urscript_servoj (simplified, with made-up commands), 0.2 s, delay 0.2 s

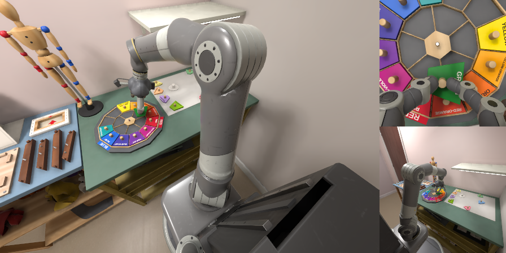R joints 44 14 52 102 -15 77 -4, 556 89 86, 4 30 -95, 97 -23 -3, 11, tips 0 -19 176, 30 109 168, 0 15 178, -30 109 168. Torso joints 514. Base. Camera 4 118 555, 52 -32 -79, -52 -85 0
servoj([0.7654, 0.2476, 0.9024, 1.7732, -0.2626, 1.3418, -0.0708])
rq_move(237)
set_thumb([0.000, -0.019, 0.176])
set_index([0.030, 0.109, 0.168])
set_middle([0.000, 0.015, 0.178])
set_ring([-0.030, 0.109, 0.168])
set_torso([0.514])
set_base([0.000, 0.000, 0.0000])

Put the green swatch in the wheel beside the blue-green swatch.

servoj([0.4762, 0.5426, 0.9485, 1.4651, -0.6162, 1.6373, -0.4639])
rq_move(255)
set_thumb([0.000, -0.016, 0.175])
set_middle([0.000, 0.010, 0.176])
